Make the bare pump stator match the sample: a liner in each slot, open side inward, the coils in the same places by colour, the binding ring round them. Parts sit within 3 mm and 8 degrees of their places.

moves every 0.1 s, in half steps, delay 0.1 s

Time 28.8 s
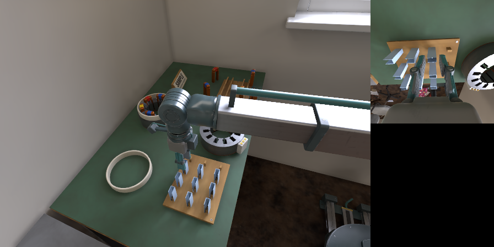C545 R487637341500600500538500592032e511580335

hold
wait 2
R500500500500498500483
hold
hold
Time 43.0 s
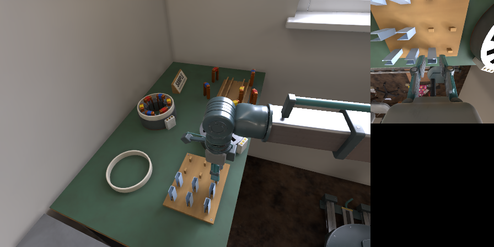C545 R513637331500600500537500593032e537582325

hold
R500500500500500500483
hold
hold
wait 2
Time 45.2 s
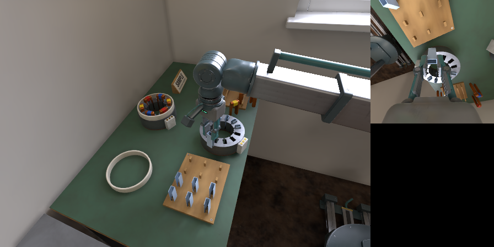C545 R510622358500600500423500564020e533568349

R493500576500402500500
R492502578500414500500
R492506578502432501500
R493508563502454501500
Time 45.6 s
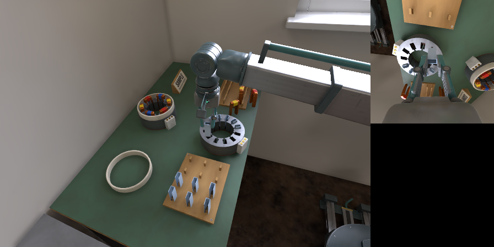C545 R508622370500600500401500515020e531568360

R497506540
hold
hold
hold
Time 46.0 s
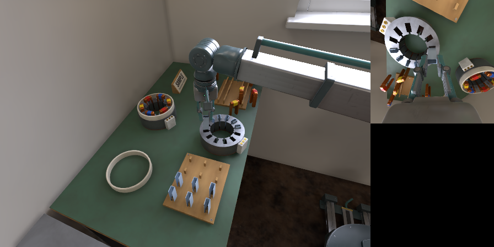C545 R508623379500600500400500495020e530569367

hold
R499510502
R499520502
R499524502
R500524500
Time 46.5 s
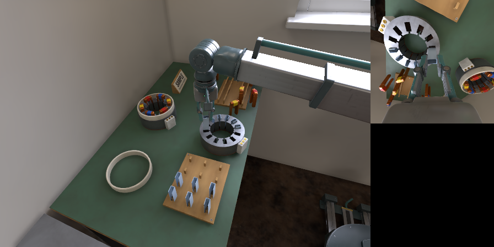C545 R508624379500600500400500495020e530570367

R500524500
R500528500
R500538500
R500544500
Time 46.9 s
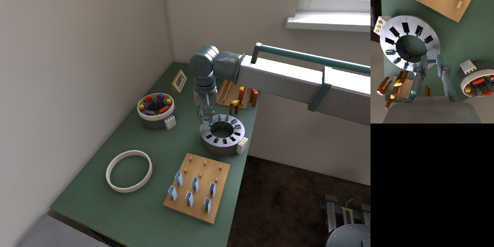C545 R508628379500600500400500495020e530573367

R500550500
R498548499
R500540500
R500528500
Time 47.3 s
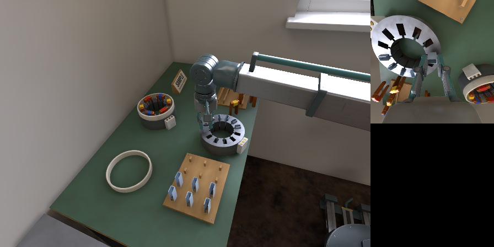C545 R507636379500600500400500495020e530580367

R500514500
hold
hold
hold
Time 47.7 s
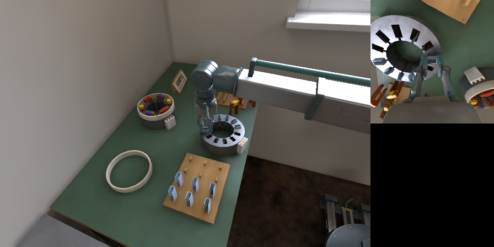C545 R507639379500600500400500495020e530583367

R500502500500500500511
hold
hold
hold
R499486497
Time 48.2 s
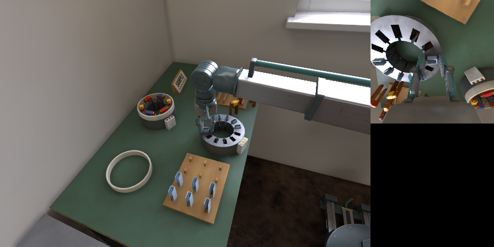C545 R507639379500600500400500495032e530583367

R498462495500498500500
R486442474500484500500
R470436442500464500500
R453446407498440499500
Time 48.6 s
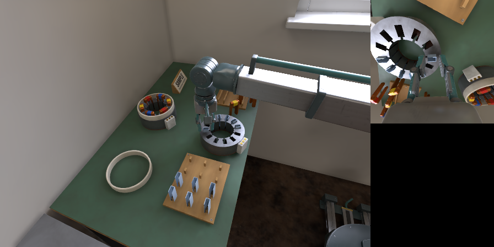C545 R507635378499600500400500494032e530579367

R442466387501424498500
R439480376500414500500
R436494373500408500500
R434500372498406499500
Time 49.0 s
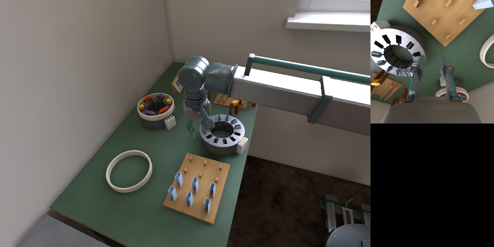C545 R499628362500600500409500458032e522573352

R434506372500406500500
R438518378500414500500
R442534387500428500500
R456546411498450499500
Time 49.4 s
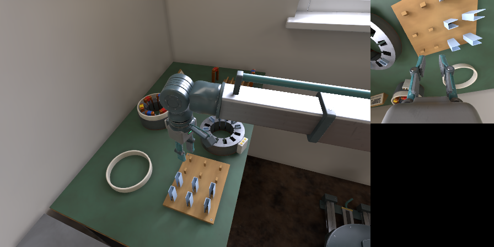C545 R488628341500600501442500418032e512574335

R473552445498472499500
R488544474
R497528492499496502500
hold
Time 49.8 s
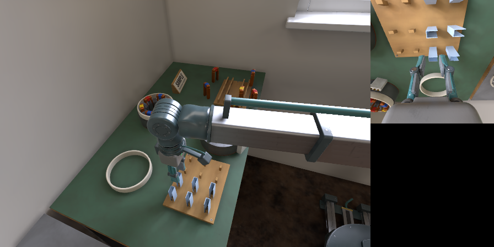C545 R482636330501600500462500408032e507580325

hold
hold
hold
R500500500500500500483
hold
